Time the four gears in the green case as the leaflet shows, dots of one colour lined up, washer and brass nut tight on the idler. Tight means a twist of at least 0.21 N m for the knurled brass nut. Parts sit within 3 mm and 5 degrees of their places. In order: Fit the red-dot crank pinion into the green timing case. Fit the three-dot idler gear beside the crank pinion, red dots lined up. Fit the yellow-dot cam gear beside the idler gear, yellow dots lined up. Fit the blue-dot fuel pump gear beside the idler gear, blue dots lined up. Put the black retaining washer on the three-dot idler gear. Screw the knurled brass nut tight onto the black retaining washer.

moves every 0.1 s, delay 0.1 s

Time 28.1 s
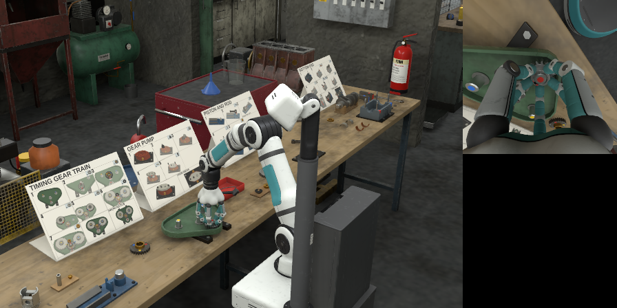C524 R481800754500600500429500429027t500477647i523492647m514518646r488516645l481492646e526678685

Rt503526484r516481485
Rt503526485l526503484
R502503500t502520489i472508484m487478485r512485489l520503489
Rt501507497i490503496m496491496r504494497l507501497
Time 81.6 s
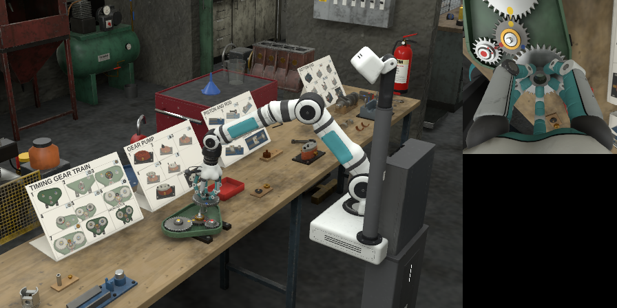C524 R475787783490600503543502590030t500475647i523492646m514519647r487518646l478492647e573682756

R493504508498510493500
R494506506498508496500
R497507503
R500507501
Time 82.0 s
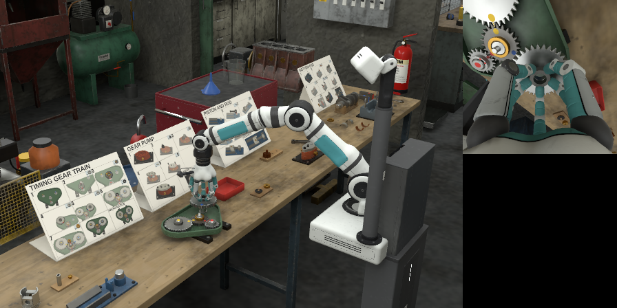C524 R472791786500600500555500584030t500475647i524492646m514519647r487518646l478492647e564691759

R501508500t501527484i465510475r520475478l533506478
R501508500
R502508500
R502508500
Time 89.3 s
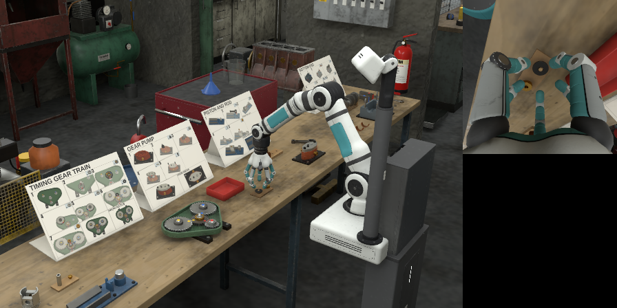C524 R532801836500600501445499584061t500462647i537488646m523531646r478532646l463488647e592678776

R501507500
hold
hold
hold
R502506500t500503500i497501500m498498500r502497500l503501500
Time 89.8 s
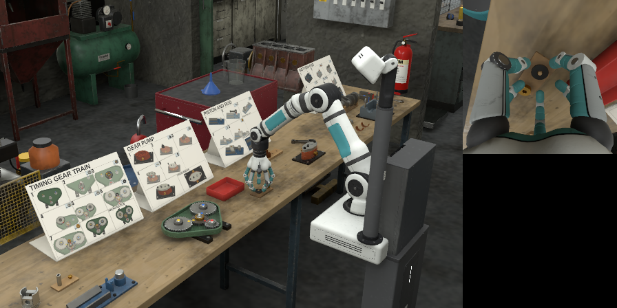C524 R532804836500600500445500584061t500462647i537488646m523531646r478532646l463488647e590680778

R502513500t500507500i494502500m496495500r504494500l507502500
R501513500t500510500i491503500m494492500r506492500l510503500
R501508500t500511500i489504500m493491500r506491500l511503500
R501504500t500511500i489504500m493490500r507490500l512503500
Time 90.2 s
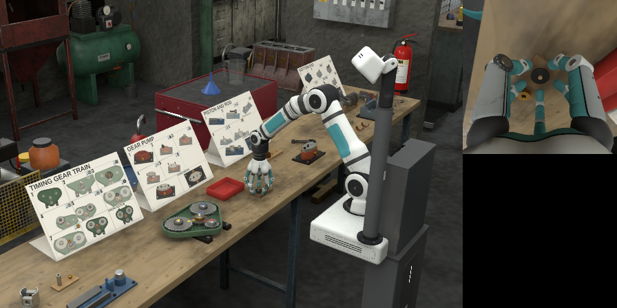C524 R532808836500600500445500584050t500468647i532489647m520527647r481527647l469490647e588682779

Rt500511500i489504500m493490500r507490500l511503500
Rt500502499i496501498m498497498r502497498l504501498
Rt500505497i493502496m496494496r504494496l507503496
Rt500508494i489504492m493490492r507490492l512504492
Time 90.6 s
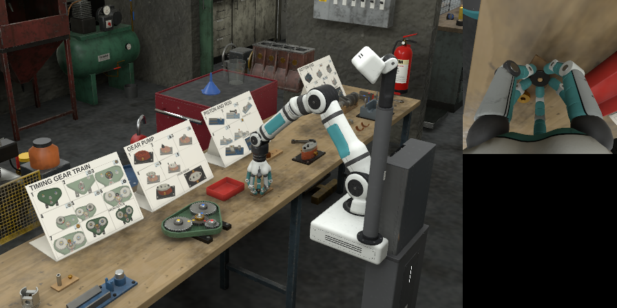C524 R532809836500600500445500584032t500476648i524492648m515520648r486520648l478492648e588682780

R501497500t500510495i488504493m492489493l513504493
R501489500i488504494r507490494
R501479499501499501500
R498469495504495504500
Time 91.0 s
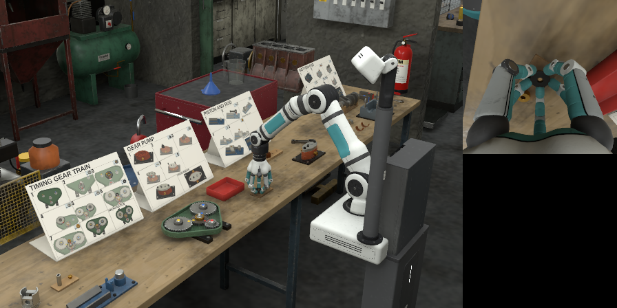C524 R532808836500600500445500584031t500477646i523493645m514519646r487519645l478493646e588681779

R495465491507491507500
R492469487508487508500
R490477485509486507500
R488483483509485507500
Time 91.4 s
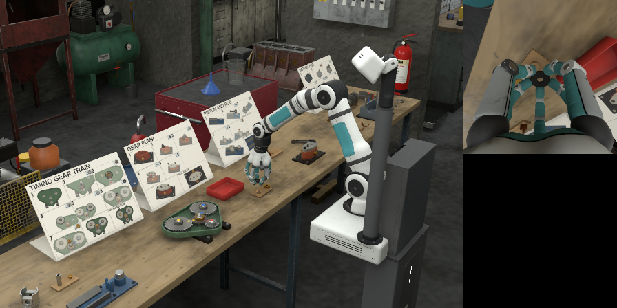C524 R530794833491599508436488576031t500477646i523493645m514519646r487519645l478493646e596674770

R486487481509485508500
R485491480509485508500
R485494480509485507500
R485496479509485508500
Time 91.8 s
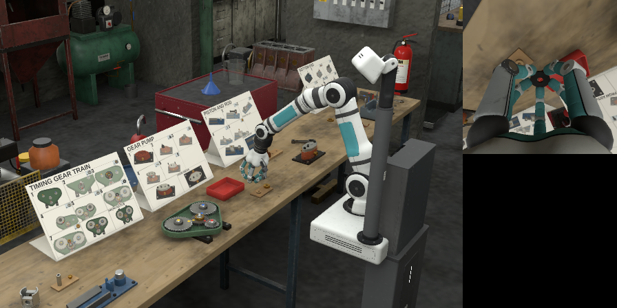C524 R523789825478596518423471557031t500477646i523493645m514519646r487519645l478493646e601669762

R485498479510486508500t500510495m493488493
R485499479510486508500
R484499478510485507500
R483499477509485506500
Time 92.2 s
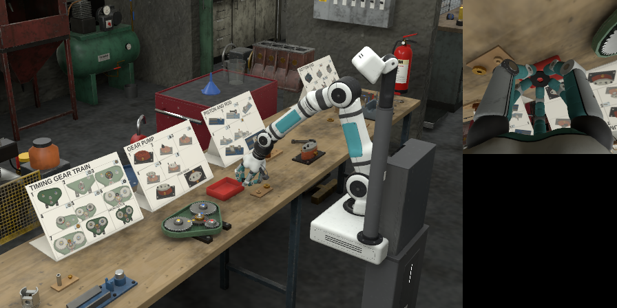C524 R515788817463589526417456534031t500477646i523493645m514519645r487519645l478493646e604667756

R482499476509484505500
R480499475508483502500
R479499474506482499500
R478499473505482497500
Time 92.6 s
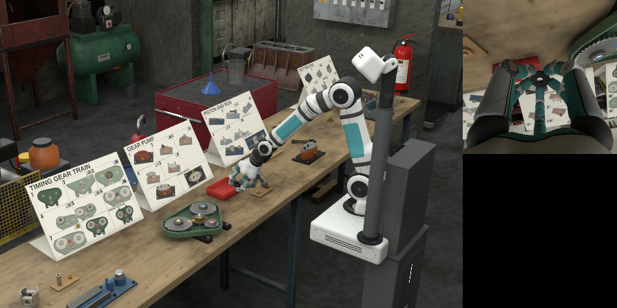C524 R506788807451583527415448507031t500477646i523493645m514519645r487519645l478493646e603667754

R479499473505482496500
R480499475504483493500
R481498477502485490500
R481498478501485489500
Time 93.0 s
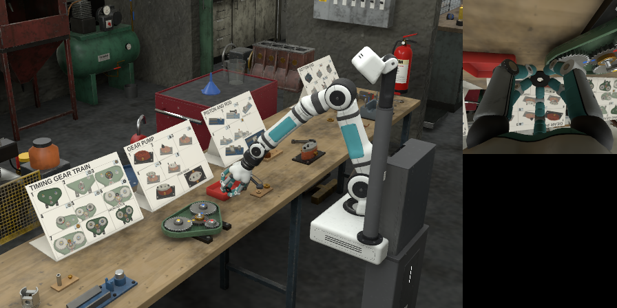C524 R497788795451585520413455481031t500477646i523493645m514519645r487519645l478493646e599668752

R482498479500485488500
R483499480500485488500
R483498480500485488500
R482498480499486488500
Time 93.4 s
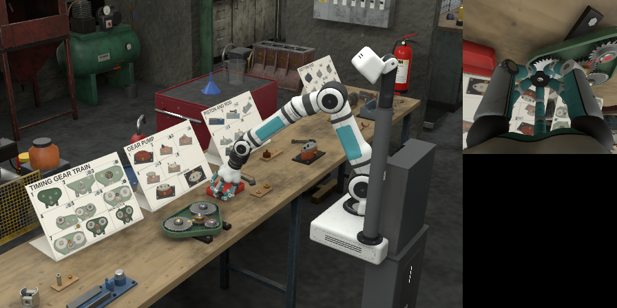C524 R489788787462592513412469463031t500477646i523493645m514519645r487519645l478493646e591671752

R482498480499486488500
R483499480499485488500
R483499480499485489500
R482500479499485489500m493489494r506490495l513503493
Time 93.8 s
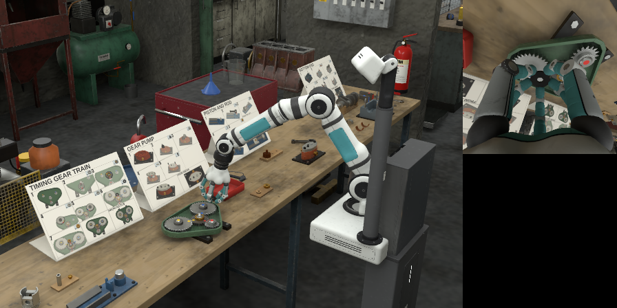C524 R482788778478597506418484445031t500477646i523493645m514519645r487519645l478493646e580677752

R481501479499486489500
R481504477499488490500
R481507478499491492500
R488510485499495495500
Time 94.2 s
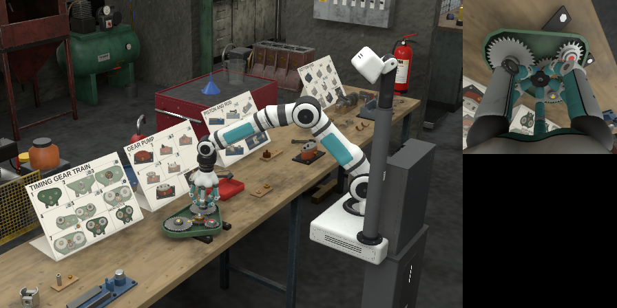C524 R473789767496600501432498427031t500477646i523493645m514519646r486519645l479492646e568686751

R495511493
R500506498
hold
hold
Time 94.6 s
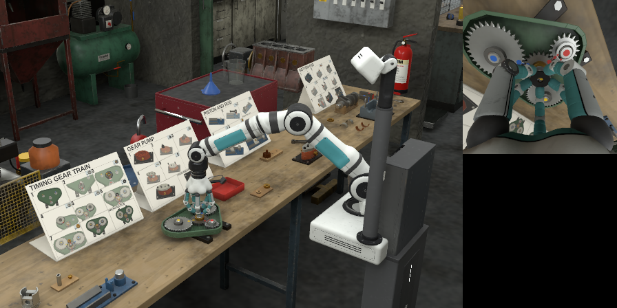C524 R469793763501600500435500424031t500477646i523493645m514519646r486519645l479492646e562691750

hold
R501504501
R502508502
R502509501i487503495l512504494
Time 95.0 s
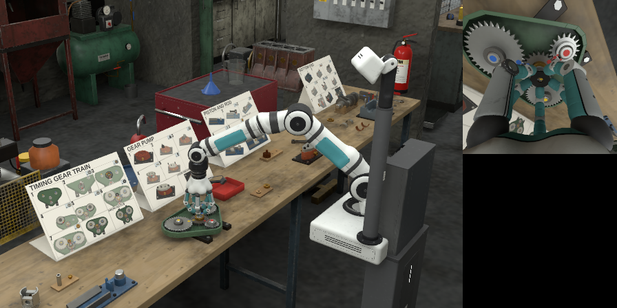C524 R469794763500600500435500424031t500477646i523493645m514519646r486519645l479492646e562691750

R501508501
R502508500
R502506500
R502503500
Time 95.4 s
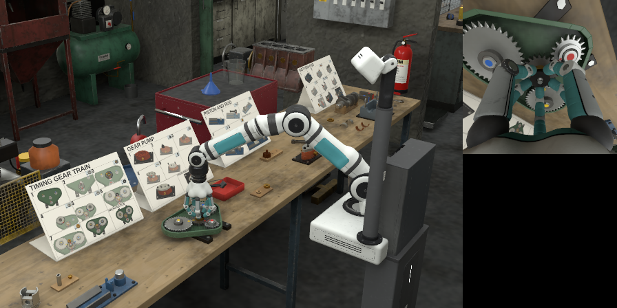C524 R469798763500600500435500424031t500477646i522492646m514519646r486519646l478493646e561693750

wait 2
Rt500505497i494502497m497494497r504495497l507502497
Rt500499500i500500501m500499500r500499500l501500500
Ri501500500m500501500r500501500l499500500
Rt500499500r499501500
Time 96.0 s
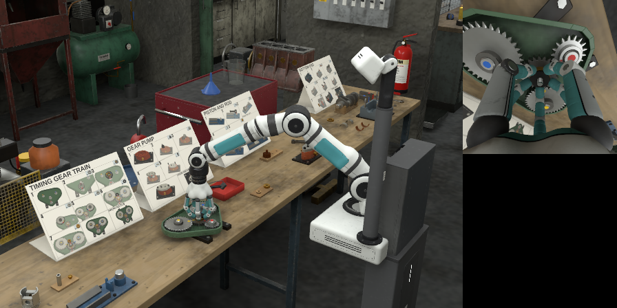C524 R469799763500600500435500424032t500476646i523492646m515520646r486519646l478493646e561693750

Ri501500500m500500499l499500500
Rt500499500i501499500m501500500r499501500
Rt500495500i505498500m503504500r497504500l495498500
Rt500491500i508497500m507508500r494508500l490496500
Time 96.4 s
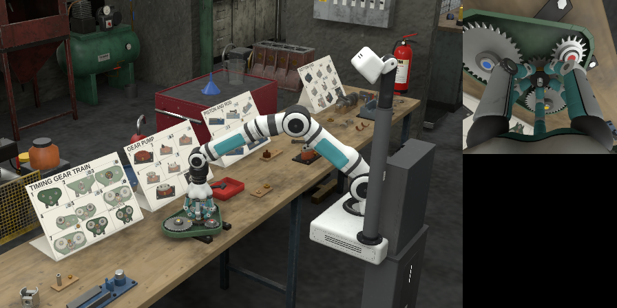C524 R469799763500600500435500424035t500475646i524492647m515521646r485521646l476492646e561693750

Rt500491500i509497500m506508500r493509500l489496500
Rr496506500l493498500
Rt500497501m501502501r498502501
hold
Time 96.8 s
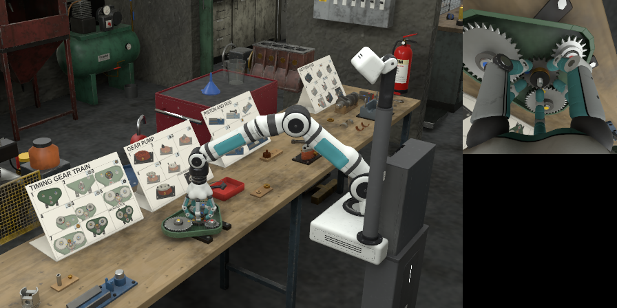C524 R469799763500600500435500424054t500466646i533489647m521528646r479529646l466489646e561693750

R501493500
R501482500
R507475507501500503500
R518474519501499507500
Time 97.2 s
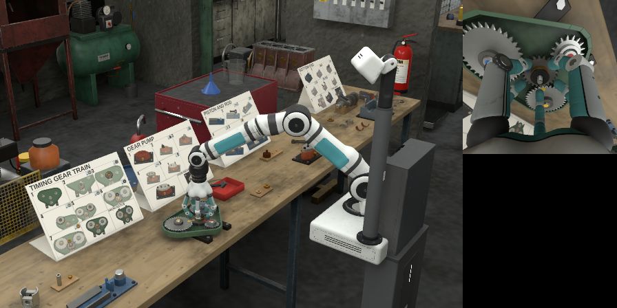C524 R469796763500600500435500424056t500464647i534489647m521529647r478529647l466489646e562692750

R527480529502498512500
R531488532504497516500
R532494532506497517500
R531497533508497517500
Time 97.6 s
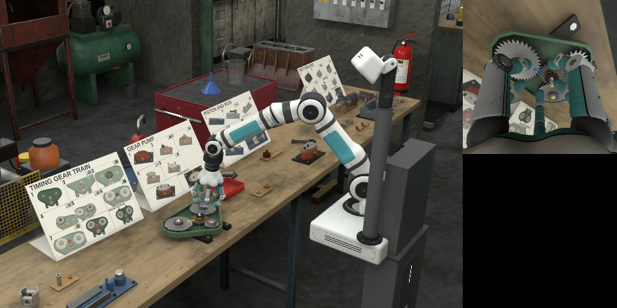C524 R478788774484599503438492422055t500464647i534489647m521529647r478529647l466489646e577679752

R530499533509497517500
R531500532510497516500
R532500533511497514500
R534500536512497511500
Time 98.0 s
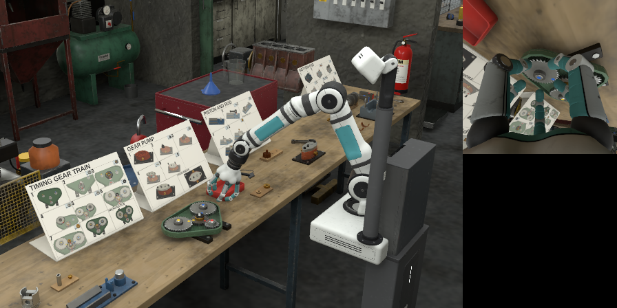C524 R490788788459590514444488418055t500464647i534489647m521529647r478529647l466489646e593670752

R535500539511498506500
R536499541509498500500
R537499543508498496500
R537499543508498494500
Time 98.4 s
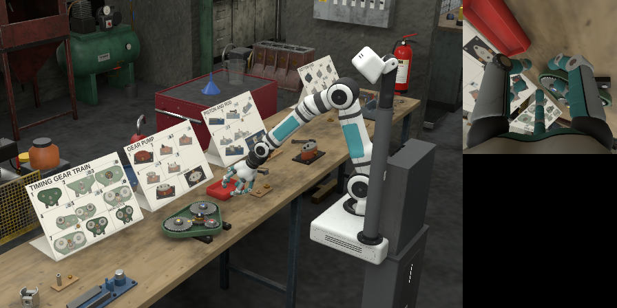C524 R504788804450583526448495414055t500464647i534489647m521529647r478529647l466489646e602667753

R536499542505498492500
R534499540501498487500
R531499538497498484500
R529499536494498482500
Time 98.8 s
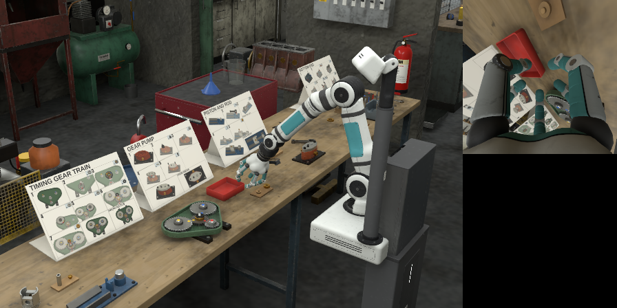C524 R519788822460587529452507413055t500464647i534489647m521529647r478529647l466489646e606667757

R528500535492497482500
R527502534490497483500
R526507533489497485500
R526513532488497486500
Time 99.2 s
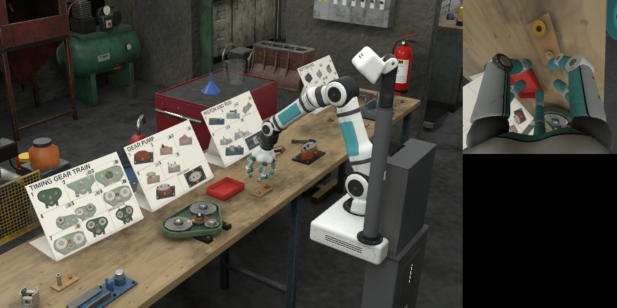C524 R532789837482597517458508410055t500464647i534489647m521529647r478529647l466489646e602670766

R522521527489497488500
R515527518492498492500
R508527509496499496500
R503521503499500498500
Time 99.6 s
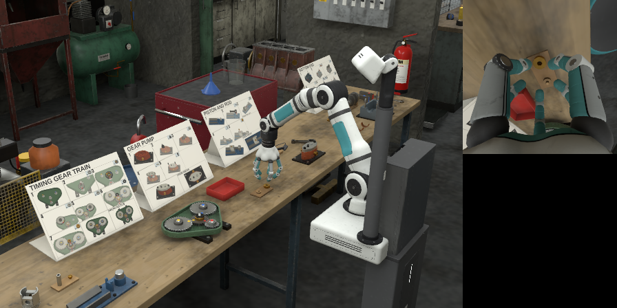C524 R541798847498600501463500407055t500464647i534489647m521529647r478529647l466489646e595678780

R501512500
hold
R501500499
hold
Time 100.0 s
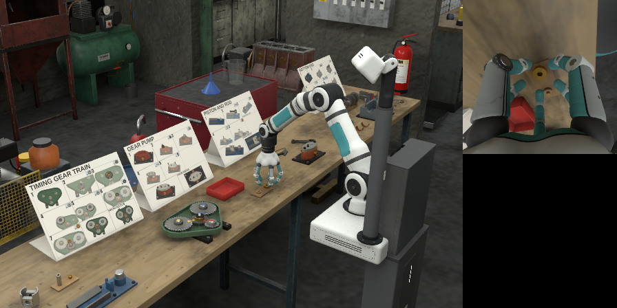C524 R542804848500600500463500407055t500464647i534489647m521529647r478529647l466489646e593681783

hold
R500506500t500504500i497501500m498497500r503497500l502501501
R500513499t500508500i493502500m496494500r505494500l506502501
R500513499t500510500i490503500m494492500r507492500l509503500
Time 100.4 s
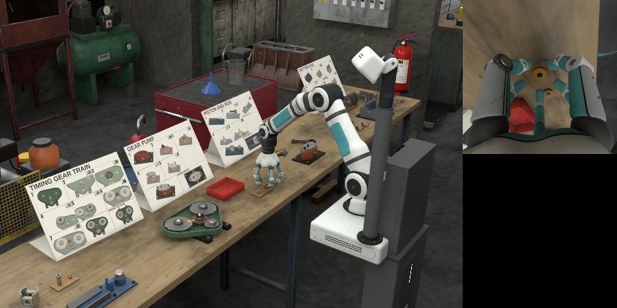C524 R542806848500600500463500407052t500466647i533489647m520528647r479528647l466489647e593682784

R501508500t500511500i489504500m493490500r507491500l511503500
R501503500t500511500i489504500m493490500r507490500l511504500
Rt500512500i489504500m492490500r507490500l512504500
Rt500501499i490504499m496495499r504495499l512504499
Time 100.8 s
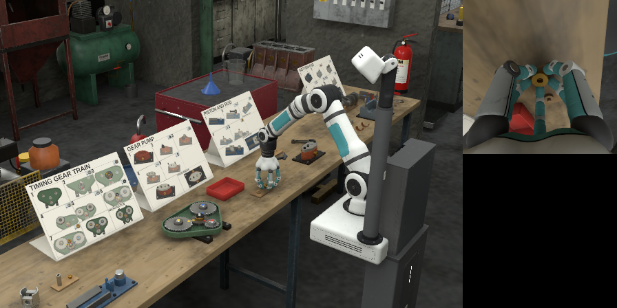C524 R542809848500600500463500407028t500479647i521493647m513518648r487518647l478493647e592683785

R501500499i499500499m499499499r501499499l504501499
Rt500513493i485505491m490486490r510486490l514504491
R501499499t500522489i474509482m483476482r517477482l525508482
R501490500t500525486i469510478m480473477r519473478l530510478
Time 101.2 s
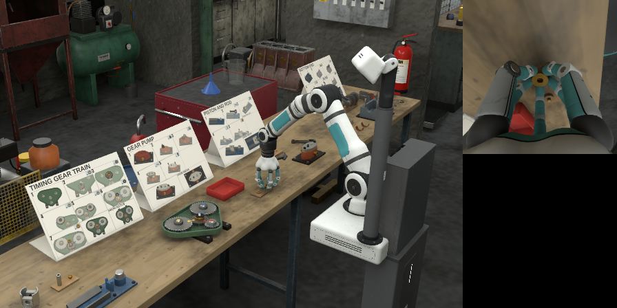C524 R542809848500600500463500407025t500480647i520493647m512517647r488517647l481494647e592683785

R501480499501499501500m480473478
R498469495504496504500t500523487l529509480
R494462490508494506500t500524486i470510478m480472477r520472477l530509478
R491465485510491507500t500526484i467511475m478470473r522470473l533510475
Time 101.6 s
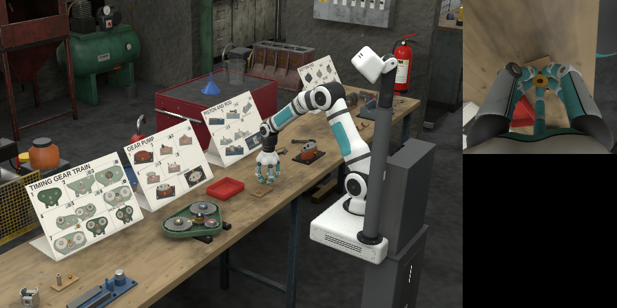C524 R541800847496600504466503406023t500481647i518494647m512516647r488517647l481494647e595679781

R488474482511488508500
R484483479511487508500
R483488477510488508500
R482492476510488509500
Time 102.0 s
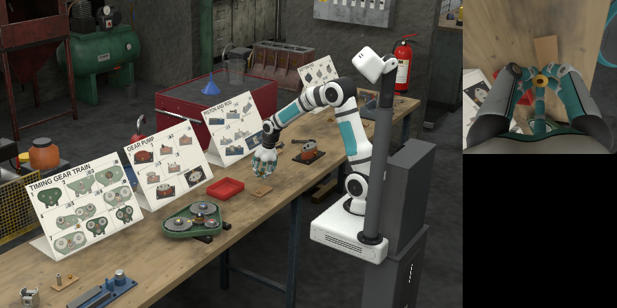C524 R534790839483597519482515403023t500481647i518494646m512516647r488517647l481494647e602671768

R482495476511487509500
R482497475511487509500
R482498474511488509500
R480499473510487508500
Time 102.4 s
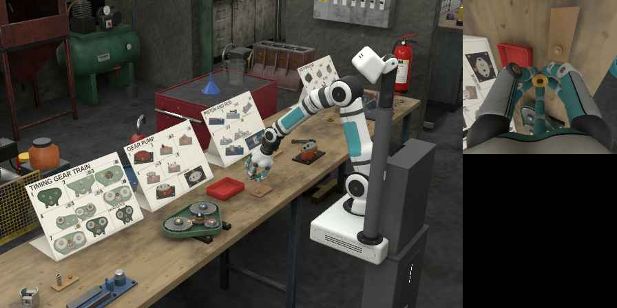C524 R525788829467590529497530405023t500481647i518494646m512516647r488517647l481494647e606668760

R478500471509486507500
R474499468507484503500
R472499465505483500500
R470499463504482498500
